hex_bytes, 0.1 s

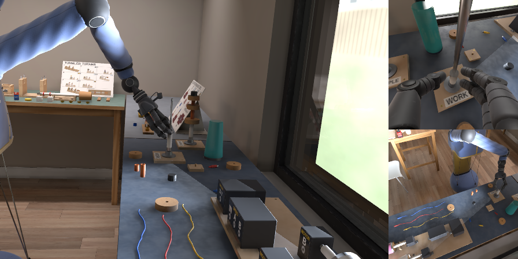R -89 405 1703, 67 72 -17, -24 -1 -97, 31, tips 0 -27 176, 15 26 178, -15 26 178. Base. Camera 529, 2 22 97, 100 -7 0

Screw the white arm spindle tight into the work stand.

84781478B8E97BC6F2CBF800800800800800800800800800800800800
